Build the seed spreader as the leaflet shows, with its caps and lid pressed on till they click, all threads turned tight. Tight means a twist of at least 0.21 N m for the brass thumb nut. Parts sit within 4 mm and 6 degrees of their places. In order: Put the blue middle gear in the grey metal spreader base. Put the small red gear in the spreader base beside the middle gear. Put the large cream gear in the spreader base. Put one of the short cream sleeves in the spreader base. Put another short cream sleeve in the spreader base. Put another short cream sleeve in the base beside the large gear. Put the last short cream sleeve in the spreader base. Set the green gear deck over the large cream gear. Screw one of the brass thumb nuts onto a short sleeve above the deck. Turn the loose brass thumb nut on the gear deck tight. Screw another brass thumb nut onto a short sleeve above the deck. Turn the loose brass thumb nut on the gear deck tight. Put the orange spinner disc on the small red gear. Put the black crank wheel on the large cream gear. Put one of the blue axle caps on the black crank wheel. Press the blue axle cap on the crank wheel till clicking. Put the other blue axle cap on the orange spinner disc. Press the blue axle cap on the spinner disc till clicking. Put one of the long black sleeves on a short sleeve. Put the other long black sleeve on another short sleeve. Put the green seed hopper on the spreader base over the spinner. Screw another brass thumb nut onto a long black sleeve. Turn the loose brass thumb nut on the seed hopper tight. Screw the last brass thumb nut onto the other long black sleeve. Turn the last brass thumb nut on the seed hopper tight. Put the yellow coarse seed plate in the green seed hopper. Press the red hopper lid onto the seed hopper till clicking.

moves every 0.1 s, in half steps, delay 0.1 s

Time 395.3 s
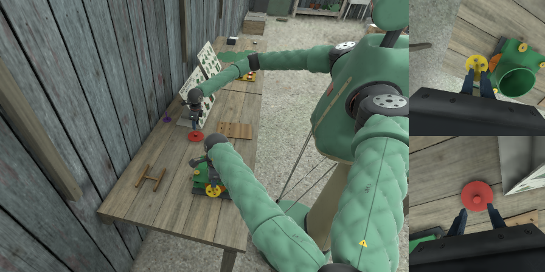C541 R493714515500600500528500596046e590640596 L516682385500600500503500600014e565609269

L516426578
L517454586
L518476588
L517496579e433510566
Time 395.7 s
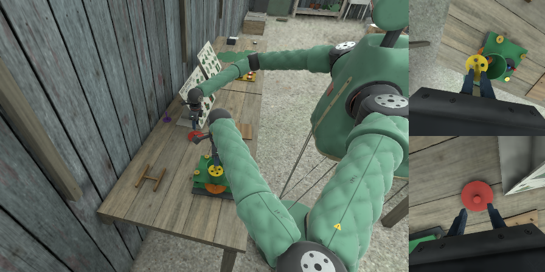C541 R493714515500600500528500596046e590640596 L518669402500600500503500600014e554608278

L514508560
L510512538
L507514519
L505510504
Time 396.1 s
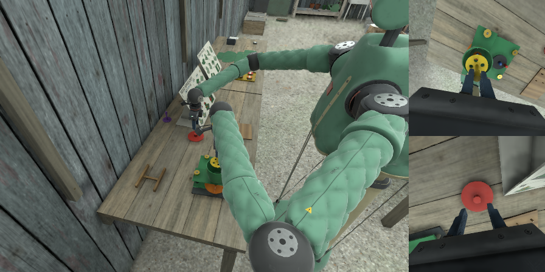C541 R493714515500600500528500596046e590640596 L521671413500600500503500600014e544610288

L504504502
hold
hold
hold
L502508501
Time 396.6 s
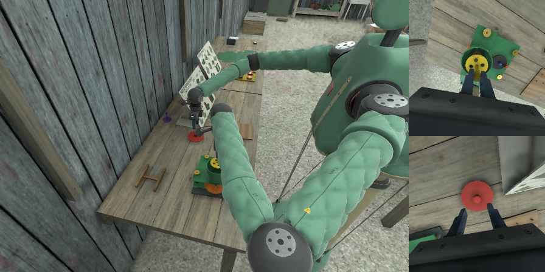C541 R493714515500600500528500596046e590640596 L521672413500600500503500600014e543611289

L502516501
L502520501
L504516502
L504518500
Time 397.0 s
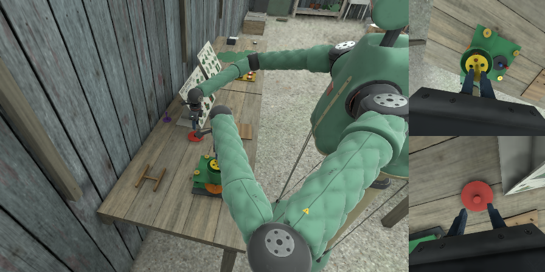C541 R493714515500600500528500596046e590640596 L520675413500600500503500600014e543612289

L504522502
L504534502
L504542502
L502546501e494516508
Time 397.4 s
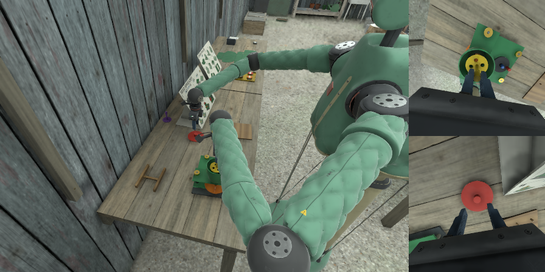C541 R493714515500600500528500596046e590640596 L521681413500600500503500600014e544615289

L502546501
L502548501
L502542501
L504532502
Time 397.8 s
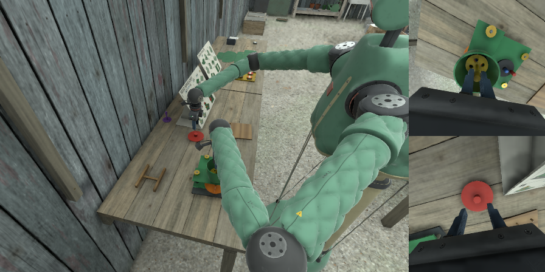C541 R493714515500600500528500596046e590640596 L520692413500600500503500600014e544618290

L504520502
L504510502
hold
hold
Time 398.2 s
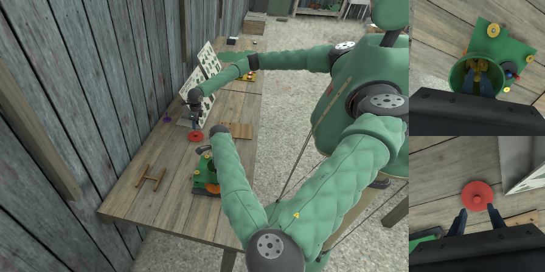C541 R493714515500600500528500596046e590640596 L521698413500600500503500600014e544621291

R502512501 L502498501500498500514
R502526501
R504536502
R502536501
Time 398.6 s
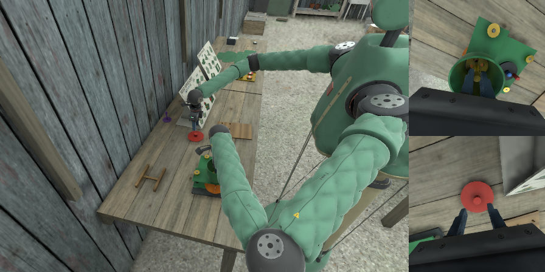C541 R493717515500600500528500596046e590642595 L521698413500600500502500600020e544621291

R504530502
R504520502 L504494502
L504480502
L502464501
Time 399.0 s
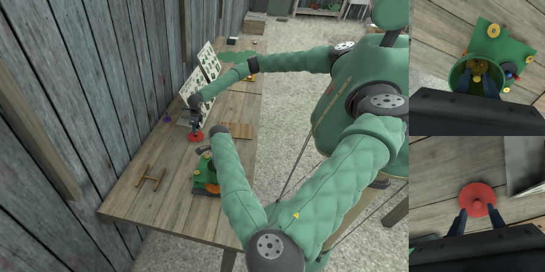C541 R493723515500600500528500596046e590645594 L521698413500600500502500600028e544621291

R502496501 L504446497
L506436492
L508444469499496502500e516470476
L513460440500490500500
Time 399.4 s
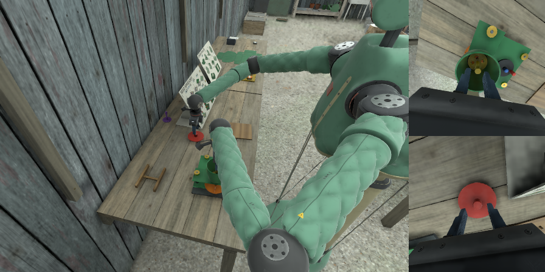C541 R493724515500600500528500596046e590645594 L521688412500600500502500600028e545617289

L518480416500484500500
L522500402500482500500
L522522398500484500500
L520540403500484500500
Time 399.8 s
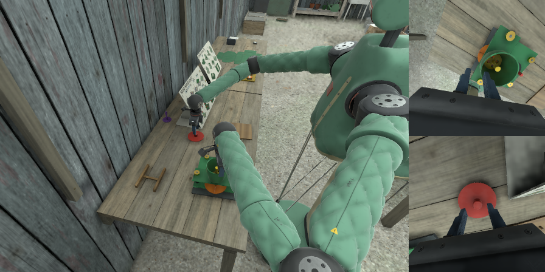C541 R493724515500600500528500596046e590645594 L524684395500600500492499600028e558612275

L519558414498486499500
L517566424498486499500
L516566434500488500500
L513562440500490500500
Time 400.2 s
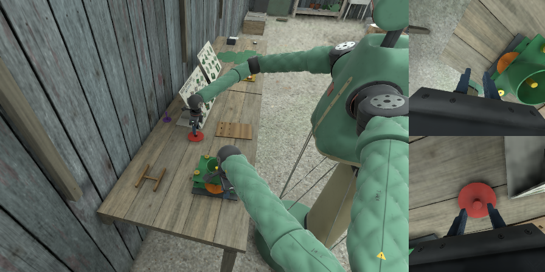C541 R493724515500600500528500596046e591645594 L527695376500600500481500598028e575611263

L513550451499492502500
L510538460499494502500
L508524473500496500500
L505514485500496500500
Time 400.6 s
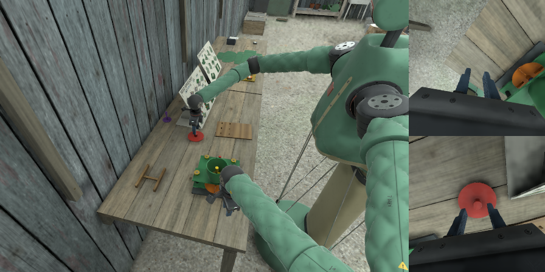C541 R493724515500600500528500596046e590645594 L530707365500600500475500597028e584610259

L503506495
hold
hold
hold
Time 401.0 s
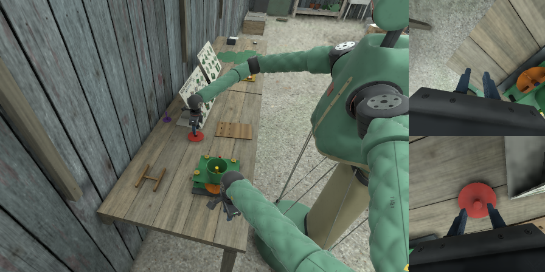C541 R493724515500600500528500596046e590645594 L530709363500600500473500596028e585610258

R504510502
R504524502
R504534502e490512484
R501532503
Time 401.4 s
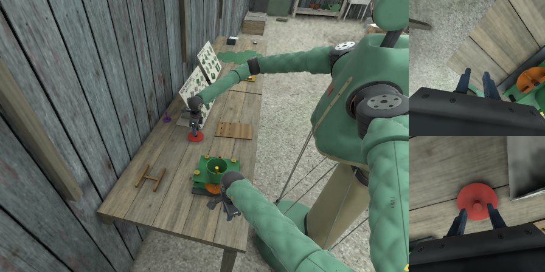C541 R493727515500600500528500596046e591646593 L530709363500600500473500596028e585610258

R501528503
R504520502
R504510502
hold
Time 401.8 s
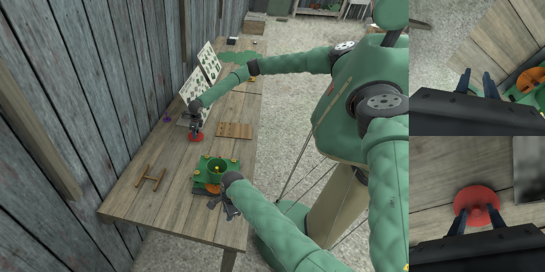C541 R493733515500600500528500596046e591648592 L530709363500600500473500596028e585610258

hold
R502496501500500500460
R502496501500500500460
R502498501500500500460
R502498501500500500466
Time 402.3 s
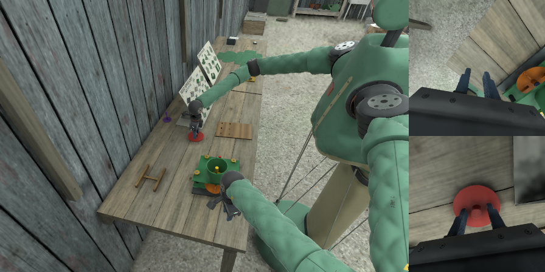C541 R493733515500600500528500596034e590649592 L530709363500600500473500596028e585610258

hold
hold
R503490499
R503474499
R505456489
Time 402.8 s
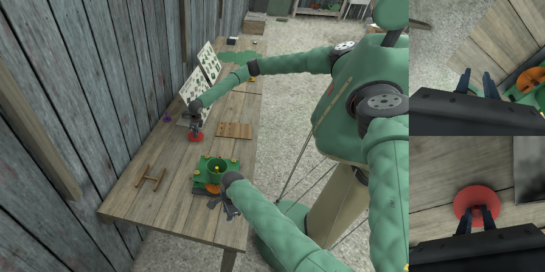C541 R493733515500600500528500596022e590648592 L530709363500600500473500596028e585610258

R510442469
R518436444
R523438424e467486477
R526438408
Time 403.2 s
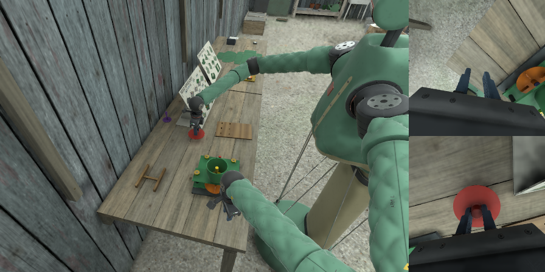C541 R495723509500600500528500596022e589646592 L530709363500600500473500596028e585610258

R528442409
R528442409
R527438407 L504496502
R528438405e449490449
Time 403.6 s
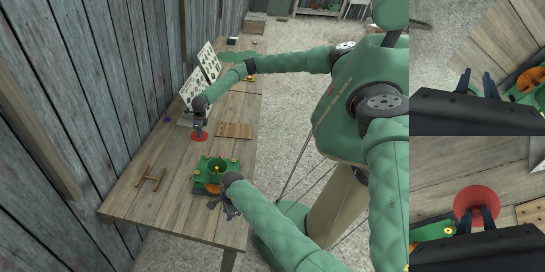C541 R500710489500600500528500596022e582644586 L530709363500600501473500596028e585610258

R530440406e451488450
R530440406
R528440405
R526442408
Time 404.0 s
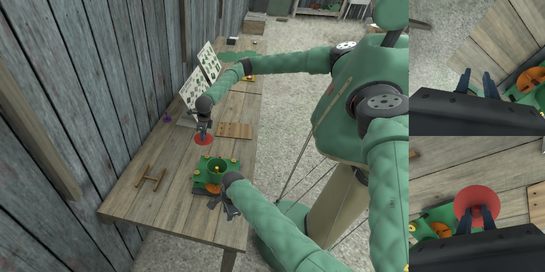C541 R506698469500600500528500596022e572641577 L530709363500600500473500596028e585610258

R528440409
R528444409e451486432
R529446403e450486425 Le488498507
R530456399e451490417
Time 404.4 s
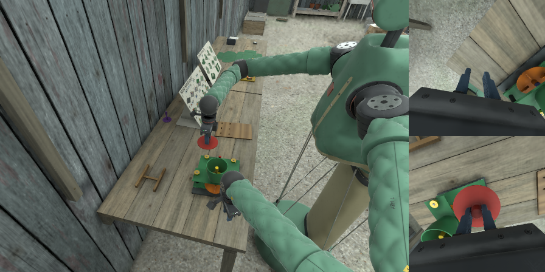C541 R511686449500600500528500596022e562639564 L530709363500600500473500596028e585610258

R532466396
R530478401
R527486407
R524496423
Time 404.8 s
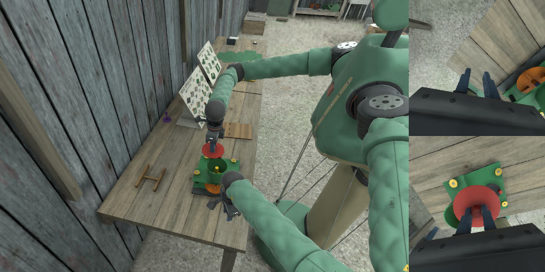C541 R517679427500600500528500596022e553638547 L530709363500600500473500596028e585609258

R519502442
R514508462
R508512484
R506512496
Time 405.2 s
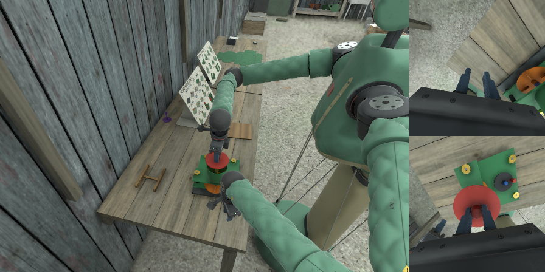C541 R520680413500600500528500596022e550640535 L530709363500600501473499596028e584609258

hold
hold
hold
hold
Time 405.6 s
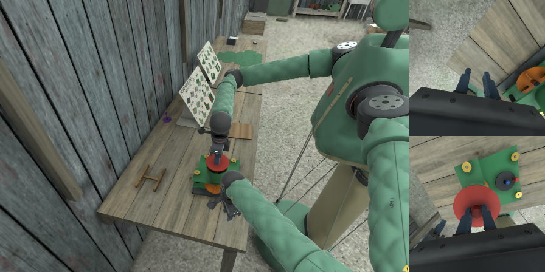C541 R521682413500600500528500596022e550641535 L530709363500600500473500596028e584609258

hold
hold
R503496504
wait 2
R502496501
R502498501
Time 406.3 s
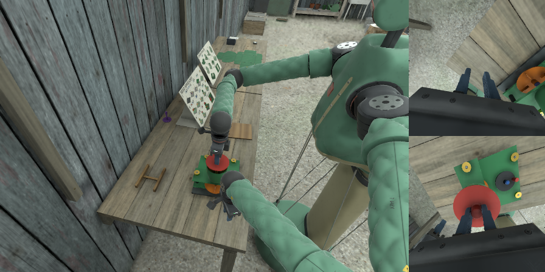C541 R521682413500600500528500596022e550641535 L530709363500600500473500596028e584609258

R502504501
R504514500
R504516500
R504514502
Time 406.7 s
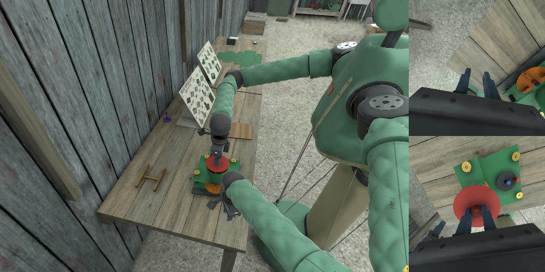C541 R521684413500600500528500596022e550642535 L530709363500600500473500596028e584609258

R502510501
R502508501
hold
hold
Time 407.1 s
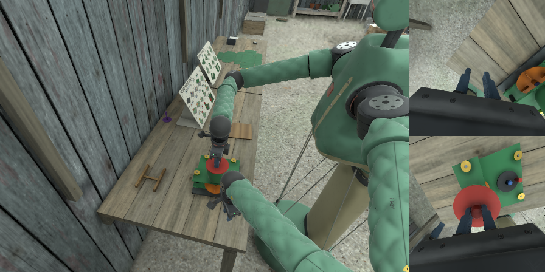C541 R521687413500600500528500596022e551644535 L530709363500600500473500596028e584609258

R504498502
hold
hold
hold
R502502501e496496494
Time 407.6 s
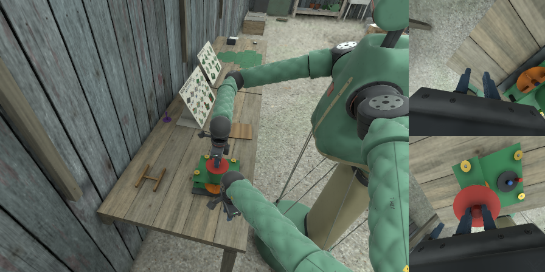C541 R521687413500600500528500596022e551644535 L530709363500600500473500596028e584609258

R502510501
R504516502
R504522502
R504528502
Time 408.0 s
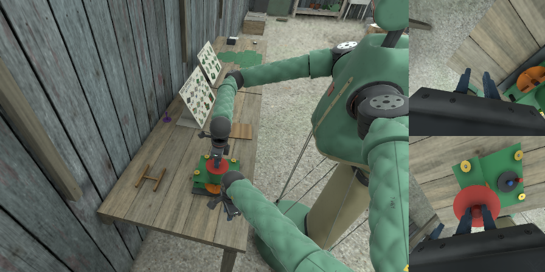C541 R521688413500600500528500596022e551643535 L530709363500600500473500596028e584609258

R502532501
hold
hold
R502514501
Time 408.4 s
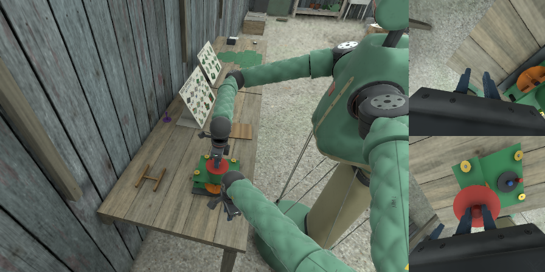C541 R521688413500600500528500596023e551643535 L530709363500600500473500596028e584609258

R504496502
R504494502
R504492502
hold
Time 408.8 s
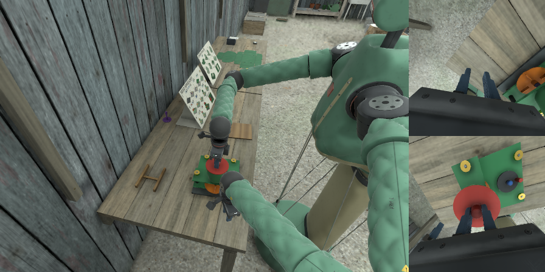C541 R521688413500600500528500596022e551644535 L530709363500600501473500596028e584609258

hold
R502494501
R502496501500500500514
hold
hold
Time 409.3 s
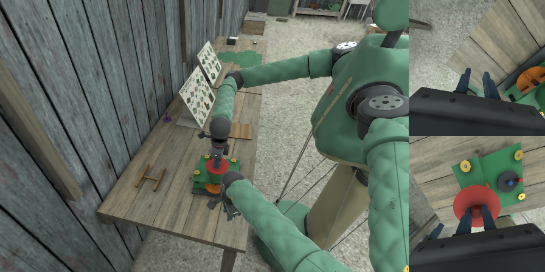C541 R521688413500600500528500596022e551643535 L530709363500600500473500596028e585609258

hold
R504496502
R504482502
R504466502
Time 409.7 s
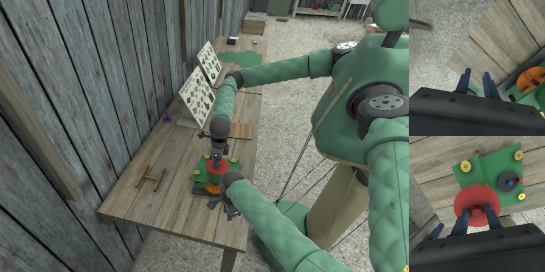C541 R521687413500600500528500596036e551643535 L530709363500600500473500596028e584609258

R504448502
R505434507
R514432522e493466514
R523438540e494444535
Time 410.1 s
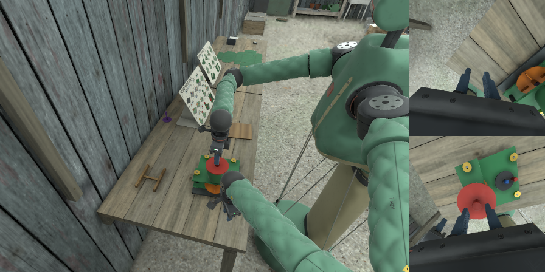C541 R521678413500600500528500596036e549639535 L530709363500600500473500596028e584609258

R531448555e498434550
R534456563e507448559
R533466556500500500500
R528472544
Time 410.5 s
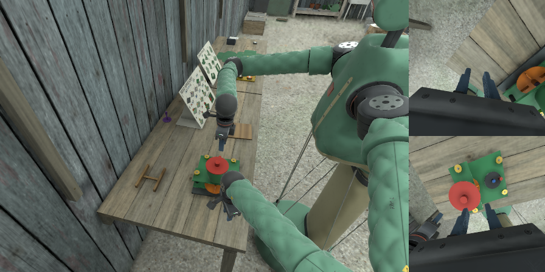C541 R527667423500600500528500596036e550627547 L530709363500600500473500596028e584609258

R520482532
R512488521
R506492510
hold
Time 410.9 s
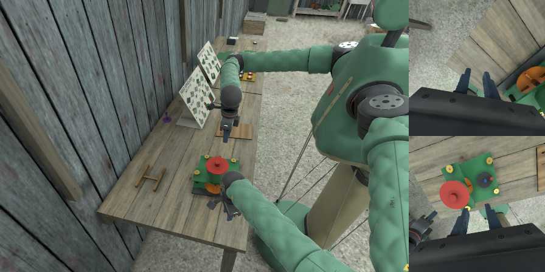C541 R530663430500600500528500596036e553626553 L530709363500600500473500596028e585609258

hold
hold
hold
hold
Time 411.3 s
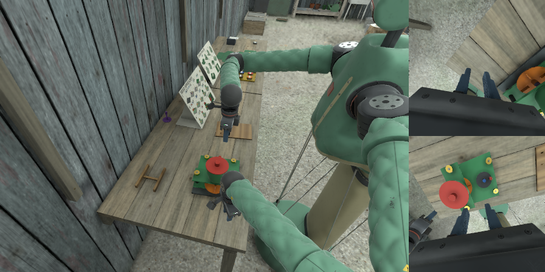C541 R531663431500600500528500596036e553625554 L530709363500600500473500596028e584609258

hold
hold
hold
hold
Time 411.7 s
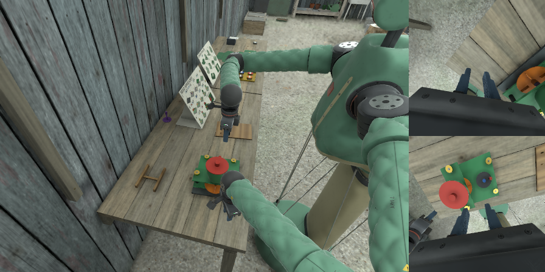C541 R531663431500600500528500596036e553625554 L530709363500600500473500596028e584609258

done
